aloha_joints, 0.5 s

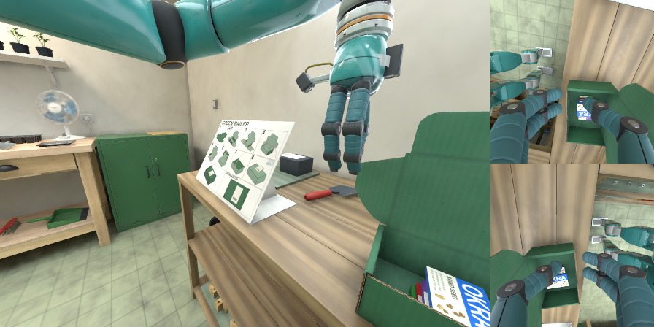R joints 102 69 -81 103 111 -85 -125, 439 -196 226, -8 9 -99, -100 0 8, 27, tips 0 -23 146, 12 22 146, -12 21 146. L joints 90 56 -62 102 101 -95 -113, 439 129 221, -8 -8 -99, 100 1 -8, 28, tips 0 23 146, 12 -22 146, -12 -22 147. Torso joints 478. Base. Head 46 16. Camera 173 67 279, 67 69 -27, 72 -70 0
[1.568, 0.971, -1.080, 1.773, 1.761, -1.665, -1.968, 0.22, 0.000, 0.023, 0.146, 0.012, -0.022, 0.146, -0.012, -0.022, 0.147, 1.774, 1.199, -1.422, 1.804, 1.929, -1.475, -2.174, 0.22, 0.000, -0.023, 0.146, 0.012, 0.022, 0.146, -0.012, 0.021, 0.146, 0.478, 0.000, 0.000, 0.000, 0.800, 0.274]

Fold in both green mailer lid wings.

[1.568, 0.971, -1.080, 1.772, 1.761, -1.665, -1.969, 0.22, 0.000, 0.023, 0.145, 0.012, -0.022, 0.147, -0.012, -0.022, 0.147, 1.774, 1.198, -1.422, 1.804, 1.929, -1.475, -2.173, 0.22, 0.000, -0.023, 0.145, 0.012, 0.022, 0.146, -0.012, 0.022, 0.146, 0.478, 0.002, -0.012, 0.026, 0.799, 0.275]
